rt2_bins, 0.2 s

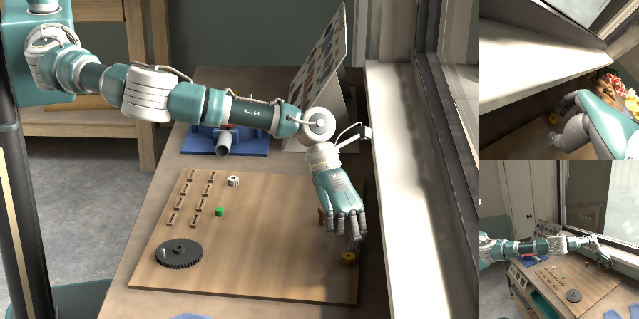R 588 -628 56, 1 0 -100, 20 -98 0, 38, tips 15 21 124, 23 73 125, 6 74 125, -10 40 66, -22 39 59. Base. Camera 152 -1812 906, 17 86 -47, 98 -21 -3

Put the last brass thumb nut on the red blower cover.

0 129 119 123 128 128 128 155 128 128 128 128 128 128 128 128 128 128 128 128 128 128 128 128 128 128
